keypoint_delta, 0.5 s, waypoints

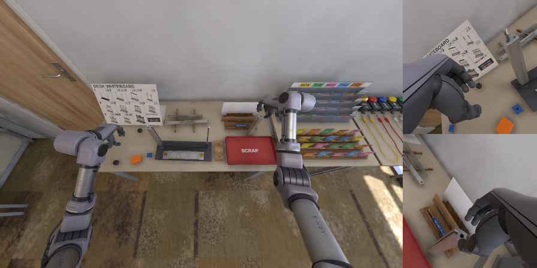R 349 627 452, 0 100 0, -45 0 89, 36, tips 15 22 124, 23 73 125, 5 73 125, -11 40 66, -27 38 59. L -399 599 278, 0 100 1, 0 1 -100, 33, tips 15 -22 124, 23 -71 126, 5 -71 126, -11 -40 66, -27 -38 59. Base. Head 0 63. Camera 885, 0 89 45, 100 0 0

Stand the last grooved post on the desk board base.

R500510500502500496498500504t500499500i500501500m500500500r500500500l500500500 L498500500500500495500500505t500501500i500501500m500500500r500500500l500500500 B500500500
